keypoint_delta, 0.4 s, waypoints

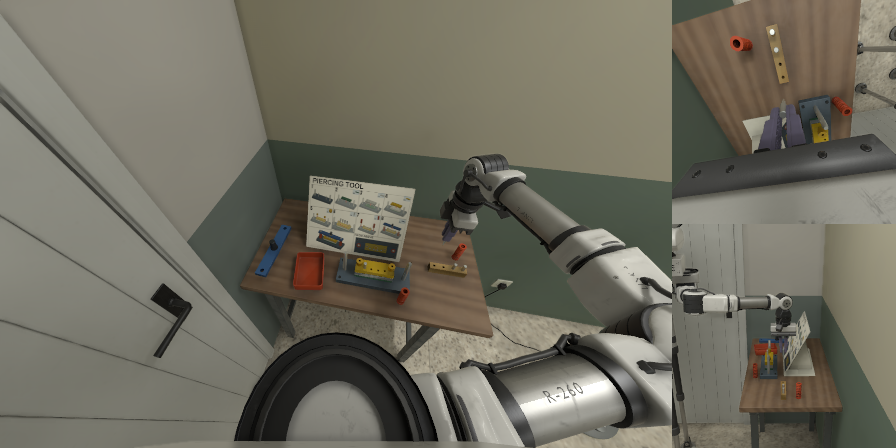R 320 518 412, 0 100 1, -19 1 -98, 8. Base. Head 0 49. Camera 708, 0 75 66, 100 0 0

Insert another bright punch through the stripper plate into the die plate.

R347511467498499491502499507
